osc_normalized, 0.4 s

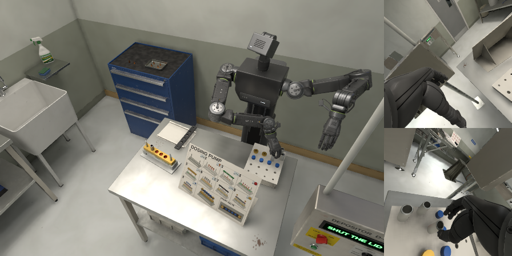R 332 222 1020, -1 -1 -100, 61 79 -1, 31, tips 12 17 104, 20 61 105, 5 61 105, -8 34 55, -18 33 50. L 391 414 1302, 0 0 -100, -100 0 0, 81, tips 13 10 103, 18 -89 104, 3 -90 105, -11 -90 102, -24 -88 86. Base. Camera 1322 306 2197, -58 -38 -72, -50 87 -5

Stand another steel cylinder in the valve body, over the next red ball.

[-0.009, -0.002, -0.073, 0.000, 0.000, 0.000, 0.28, 0.005, 0.011, 0.000, -0.006, -0.013, 0.000, 0.000, -0.017, 0.000, 0.000, 0.000, 0.000, 0.000, 0.000, 0.000, 0.000, 0.000, 0.000, 0.000, 0.000, 0.000, -1.00, 0.000, 0.000, 0.000, 0.000, 0.000, 0.000, 0.000, 0.000, 0.000, 0.000, 0.000, 0.000, 0.000, 0.000, 0.000, 0.000, 0.000, 0.000]
